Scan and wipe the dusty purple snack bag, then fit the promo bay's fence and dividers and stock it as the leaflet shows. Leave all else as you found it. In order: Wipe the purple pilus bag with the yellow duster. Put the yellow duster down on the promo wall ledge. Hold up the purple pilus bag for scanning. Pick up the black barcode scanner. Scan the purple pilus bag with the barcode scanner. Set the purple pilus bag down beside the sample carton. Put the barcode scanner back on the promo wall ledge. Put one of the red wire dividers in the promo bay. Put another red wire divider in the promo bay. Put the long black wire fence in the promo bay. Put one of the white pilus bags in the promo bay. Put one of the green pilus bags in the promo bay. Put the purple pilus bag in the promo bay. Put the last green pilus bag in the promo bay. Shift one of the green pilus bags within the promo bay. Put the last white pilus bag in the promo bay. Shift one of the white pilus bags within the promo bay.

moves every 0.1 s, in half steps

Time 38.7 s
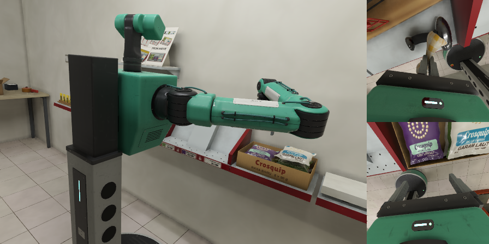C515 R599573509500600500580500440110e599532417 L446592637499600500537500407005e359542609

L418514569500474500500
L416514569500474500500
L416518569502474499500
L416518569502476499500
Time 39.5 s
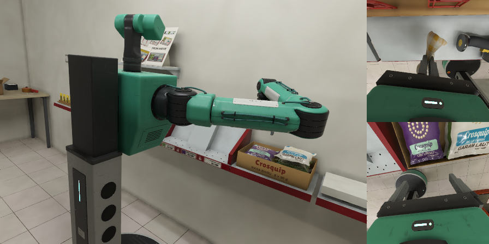C515 R598573509500600500580500440110e599532417 L411603667500600499568499427005e345542601

L433556563503474501500e505508502
L443562556503476501500e515514509
L457564542500482500500e516518508
L472556527500488500500e516518508
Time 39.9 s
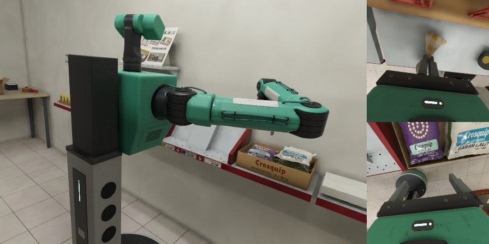C515 R598573509500600500580500440110e599532417 L399616678500600499579499438005e347545602

L485548511e510512504
L496540502502498499500
L502522499502498499500
L501508497500498500540
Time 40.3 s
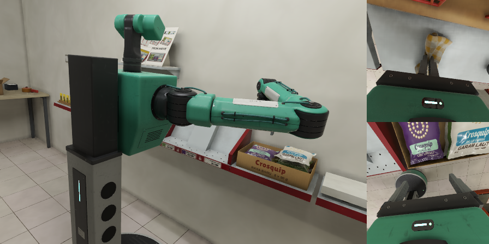C515 R598573509500600500580500440110e599533417 L398623679500600500580500440005e348547602

L501498497500500500540
L501498497500500500540
L499498498500500500537
hold
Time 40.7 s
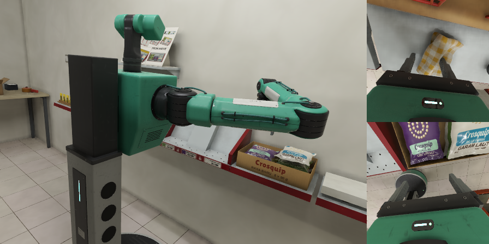C515 R598573509500600500580500440110e599532417 L398623679500600500580500440066e349547602

hold
hold
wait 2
L501474497
L501448497
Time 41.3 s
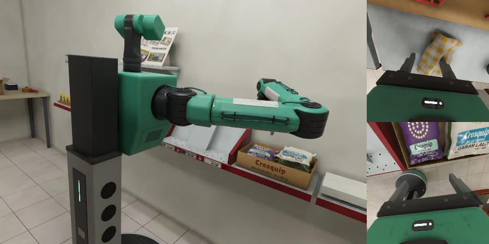C515 R598573509500600500580500440110e599533417 L398622679500600500580500440066e348547602

L506424493502510499500
L514418486502520499517
L520426481500528500500
L527446476498536501500
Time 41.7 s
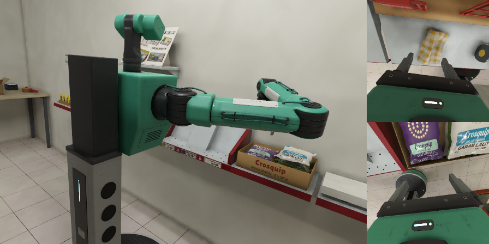C515 R598573509500600500580500440110e599532417 L401606677500600500572500431083e346543601

L534462473500538500500
L540474471500538500500
L542482465500538500500
L546490464500538500500
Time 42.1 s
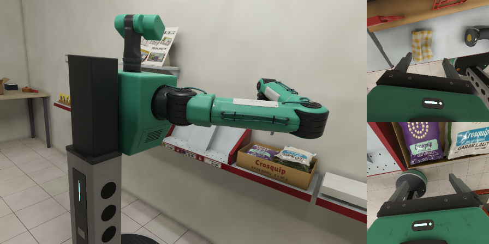C515 R598573509500600500580500440110e599532417 L408600672500600500553500415083e346542601

L545494462500538500500
L546496464500538500500e512496508
L546498464500538500500
L547500461499538498500
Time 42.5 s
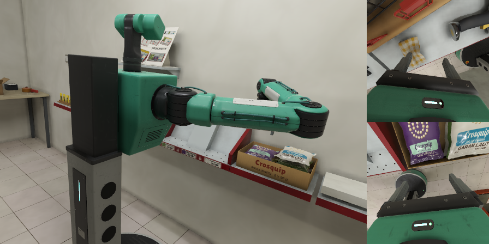C515 R598573509500600500580500440110e599532417 L419600663500600500523500403083e348542602

L545500462499538498500
L546500464500538500500
L546500464500538500500
R500500500 L545500462500538500500
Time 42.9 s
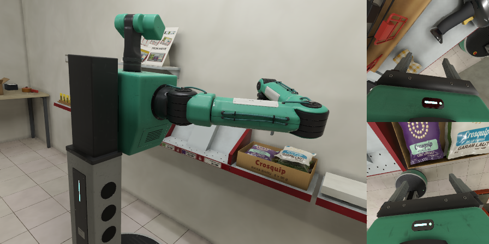C515 R598573509500600500580500440110e599532417 L429600656500600500494500400083e351543604

R508506510498500501500 L543498463500538500500
R517514525 L546500464500538500500
R528526542495498504500 L546500466500538500500e525502513
R540536555493498505500 L547500463499538498500e528500514
